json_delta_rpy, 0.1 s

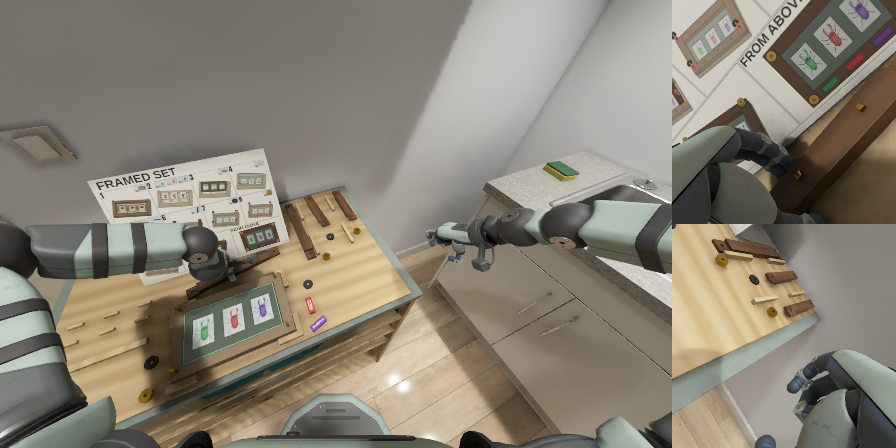R 477 -272 970, -1 -1 -100, 82 57 -1, 28, tips 13 11 90, 13 67 91, 5 36 63, -8 34 56. L 479 310 872, 0 -1 -100, -82 -57 0, 43, tips 13 -11 105, 20 -67 105, 5 -66 105, -9 -34 55. Base. Head 0 47. Camera 134 0 1449, 68 0 -73, 0 -100 0

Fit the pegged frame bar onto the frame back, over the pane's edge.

{"left": {"position": {"x": -0.1, "y": -0.2, "z": 0.4}, "rotation": {"roll": 0.0, "pitch": 0.0, "yaw": -0.3}, "grip": 0.39, "thumb": {"thumb_x": 0.0, "thumb_y": -3.3, "thumb_z": 0.0}, "index": {"index_x": 0.0, "index_y": 3.5, "index_z": 0.0}, "middle": {"middle_x": 0.0, "middle_y": 3.5, "middle_z": 0.0}}}
